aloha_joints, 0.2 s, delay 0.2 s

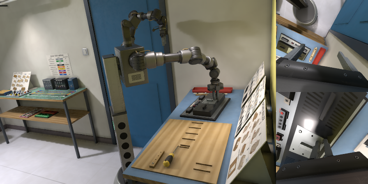R joints 90 9 -127 55 -58 20 -124, 646 -200 72, 0 -1 -100, 100 -7 0, 15. L joints 156 32 -129 110 -77 50 128, 430 289 509, 0 0 -100, 44 90 0, 110. Torso joints 814. Base. Camera -219 -1737 738, 16 94 -30, 97 -21 -15
[2.723, 0.557, -2.250, 1.913, -1.342, 0.880, 2.237, 1.00, 1.564, 0.153, -2.216, 0.956, -1.020, 0.346, -2.170, 0.13, 0.814, 0.000, 0.000, 0.000]

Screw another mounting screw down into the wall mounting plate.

[2.724, 0.557, -2.250, 1.913, -1.343, 0.881, 2.236, 1.00, 1.606, 0.139, -2.335, 1.009, -0.911, 0.402, -2.735, 0.01, 0.814, 0.000, 0.000, 0.000]
